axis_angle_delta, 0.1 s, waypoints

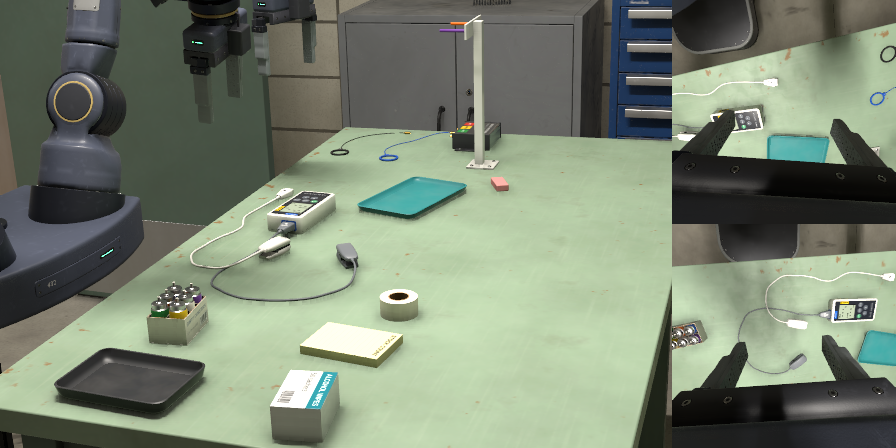R 449 11 1076, -11 15 -98, -8 98 16, 85. L 357 386 1055, -1 0 -100, 22 98 0, 110. Camera 1268 -1308 1417, -42 85 -33, 90 43 -5

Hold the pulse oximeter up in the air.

right position: 0.2 0.4 -1.3; rotation: 0.76 0.52 0.39 9.0; gripper: 7.9
left position: 1.1 -1.6 -2.1; rotation: 0.00 -0.05 -1.00 9.5; gripper: 10.6
